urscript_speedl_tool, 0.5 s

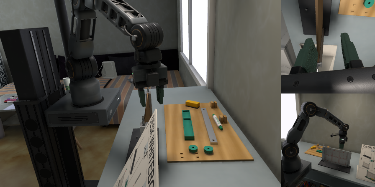R 12 230 597, 0 100 0, 98 0 18, 43. Base. Camera 446, -3 33 94, 100 9 0

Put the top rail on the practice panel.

speedl(in_tool([0.044, 0.070, 0.034, 0.01, 0.00, -0.71]), a=5)
rq_move(140)
set_base([0.000, 0.000, 0.000])
